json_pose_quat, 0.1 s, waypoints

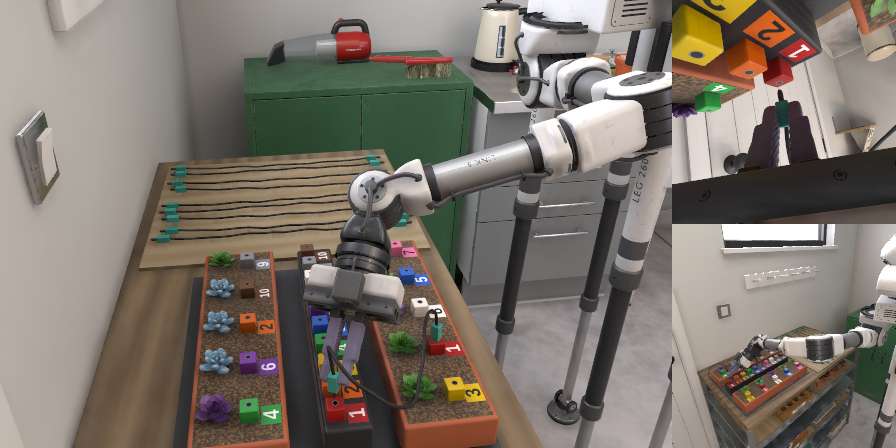R 820 382 113, 50 60 -63, -76 65 2, 11. Base. Camera 1015 884 609, -32 -81 -48, -93 37 -1
{"arm": {"position": [0.820, 0.382, 0.113], "rotation": [0.387, -0.374, 0.822, 0.187], "gripper": 0.011}, "base": [0.000, 0.000, 0.000]}

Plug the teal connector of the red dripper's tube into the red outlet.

{"arm": {"position": [0.820, 0.383, 0.108], "rotation": [0.386, -0.376, 0.822, 0.187], "gripper": 0.000}, "base": [0.001, 0.000, 0.000]}
